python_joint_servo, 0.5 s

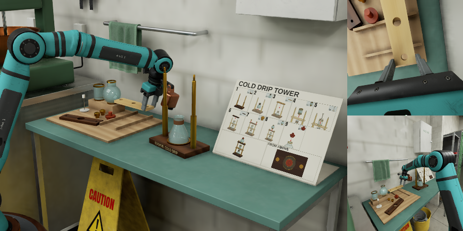R joints 8 18 88 18 82 65, 800 -40 871, -8 33 -94, 98 22 -1, 53. Camera -262 -1679 1466, 56 77 -31, 81 -59 0
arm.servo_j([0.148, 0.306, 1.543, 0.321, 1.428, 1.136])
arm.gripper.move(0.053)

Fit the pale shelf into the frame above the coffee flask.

arm.servo_j([0.153, 0.296, 1.543, 0.317, 1.462, 1.059])
arm.gripper.move(0.043)
